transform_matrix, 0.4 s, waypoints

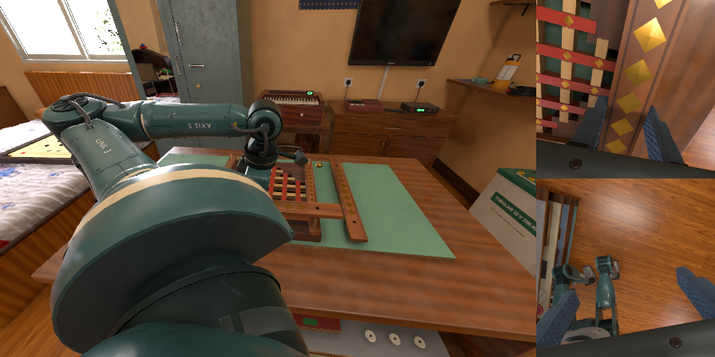R 350 -329 1141, 0 0 -100, 0 -100 0, 110. L 187 422 901, -10 6 -99, -49 -87 0, 40. Base. Head 66 35. Camera 66 81 1230, 34 75 -57, 91 -41 0
right matrix: 1.000 0.000 0.000 0.350 0.000 -1.000 0.000 -0.329 0.000 0.000 -1.000 1.141; gripper: 0.110
left matrix: 0.866 -0.491 -0.097 0.187 -0.488 -0.871 0.057 0.422 -0.112 -0.002 -0.994 0.901; gripper: 0.040
base: 0.000 0.000 0.000
head: 1.149 0.607

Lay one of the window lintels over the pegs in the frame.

right matrix: 1.000 0.000 0.000 0.350 0.000 -1.000 0.000 -0.329 0.000 0.000 -1.000 1.142
left matrix: 0.865 -0.491 -0.097 0.188 -0.488 -0.871 0.056 0.419 -0.112 -0.002 -0.994 0.899; gripper: 0.031
